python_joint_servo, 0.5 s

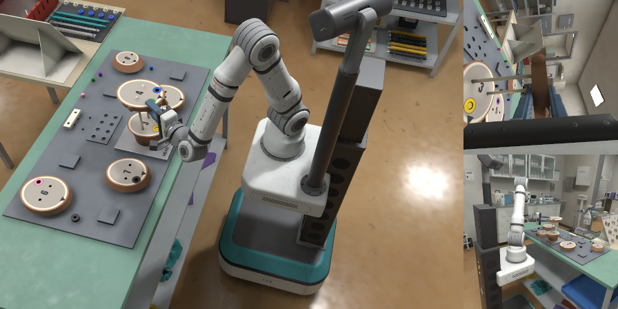R joints -49 19 134 -96 87 63, 489 151 240, 83 -56 0, 0 -1 100, 25. Torso joints 415. Base. Camera 4 1051 1293, 14 -59 -79, -96 -26 3
arm.servo_j([-0.848, 0.329, 2.334, -1.683, 1.512, 1.102])
arm.gripper.move(0.025)
torso.move(0.415)
base.move(0.000, 0.000, 0.000)

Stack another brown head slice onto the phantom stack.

arm.servo_j([-0.849, 0.547, 2.347, -1.695, 1.548, 1.329])
arm.gripper.move(0.016)
